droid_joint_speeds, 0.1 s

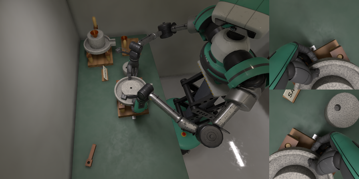R joints 57 35 -52 97 60 -91 142, 540 -88 134, 17 72 -67, 3 -69 -73, 14, tips 16 38 123, 22 67 125, 4 66 125, -12 65 121, -27 64 110. L joints 62 39 -59 97 63 -89 146, 540 95 136, 19 -70 -69, -1 -70 71, 14, tips 15 -40 123, 22 -69 125, 3 -69 125, -13 -67 121, -27 -65 109. Torso joints 259. Base. Camera 595 562 976, -8 -55 -83, -99 14 0

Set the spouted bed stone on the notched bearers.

[0.00, 0.00, 0.00, 0.00, 0.00, 0.00, 0.00, 1.00, 0.000, 0.000, 0.000, 0.000, 0.000, 0.000, 0.000, 0.000, 0.000, 0.000, 0.000, 0.000, 0.000, 0.000, 0.000, -0.01, 0.01, 0.00, 0.02, 0.00, 0.00, 0.01, 1.00, 0.000, 0.000, 0.000, 0.000, 0.000, 0.000, 0.000, 0.000, 0.000, 0.000, 0.000, 0.000, 0.000, 0.000, 0.000, 0.000, 0.000, 0.000, 0.00]
